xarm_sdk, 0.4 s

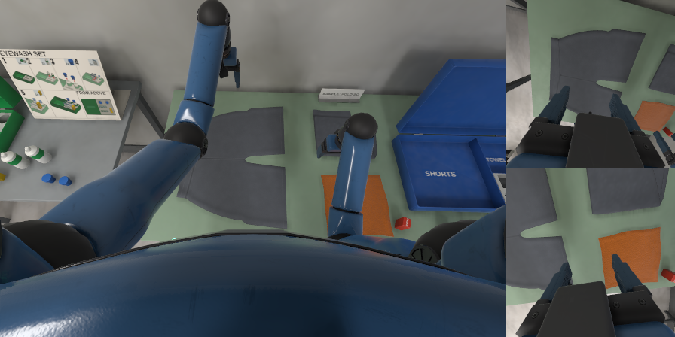R 467 -278 256, 18 0 -98, 0 -100 0, 77. L 672 96 386, 6 0 -100, -1 -100 0, 77. Base. Head 0 66. Camera 90 0 968, 41 0 -91, 0 -100 0
right.set_servo_cartesian([467.4, -277.6, 256.4, 179.8, -10.3, -0.1])
right.set_gripper_position(696)
left.set_servo_cartesian([671.7, 95.9, 385.8, 179.8, -3.2, -0.3])
left.set_gripper_position(697)
base.move(0.0, 0.0, 0.0)
head.move(0.0, 65.8)

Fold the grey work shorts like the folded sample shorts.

right.set_servo_cartesian([543.7, -248.0, 284.4, 179.8, -15.7, -0.1])
right.set_gripper_position(633)
left.set_servo_cartesian([689.0, 134.6, 388.0, 179.8, -5.1, -0.3])
left.set_gripper_position(633)
base.move(-0.1, 0.0, 0.0)
head.move(0.1, 65.7)
